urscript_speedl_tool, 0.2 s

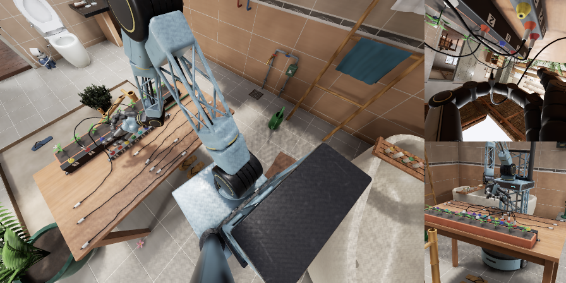R -539 627 449, -96 29 0, 8 26 -96, 4, tips 0 -21 158, 30 95 176, 0 6 162, -30 95 176. Base. Camera 829, 0 87 49, 100 0 0

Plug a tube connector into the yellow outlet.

speedl(in_tool([0.179, 0.056, 0.078, 0.04, -0.22, 0.68]), a=5)
rq_move(255)
set_thumb([0.000, 0.000, 0.000])
set_index([0.000, 0.000, 0.000])
set_middle([0.000, 0.000, 0.000])
set_ring([0.000, 0.000, 0.000])
set_base([0.000, 0.000, 0.00])
